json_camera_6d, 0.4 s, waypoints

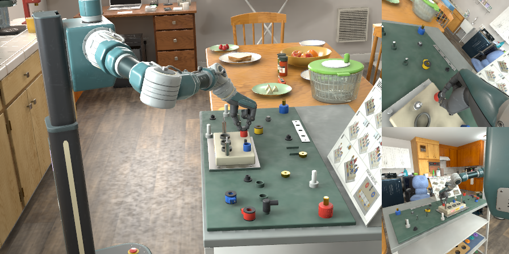R 180 -3 1795, 8 93 37, 94 -19 28, 5, tips 15 32 124, 16 58 126, 7 45 63, -10 43 56, -22 42 51. Base. Camera 1548, -5 -93 -36
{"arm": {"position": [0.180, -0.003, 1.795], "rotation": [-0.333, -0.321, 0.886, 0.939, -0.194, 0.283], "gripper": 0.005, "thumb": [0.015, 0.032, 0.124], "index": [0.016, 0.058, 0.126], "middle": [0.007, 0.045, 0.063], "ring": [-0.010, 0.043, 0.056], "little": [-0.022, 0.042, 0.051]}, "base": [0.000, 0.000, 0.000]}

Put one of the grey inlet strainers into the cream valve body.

{"arm": {"position": [0.180, -0.005, 1.795], "rotation": [-0.333, -0.321, 0.886, 0.939, -0.194, 0.283], "gripper": 0.014, "thumb": [0.015, 0.024, 0.124], "index": [0.015, 0.067, 0.125], "middle": [0.007, 0.045, 0.065], "ring": [-0.010, 0.042, 0.057], "little": [-0.022, 0.041, 0.052]}, "base": [0.000, 0.000, 0.000]}
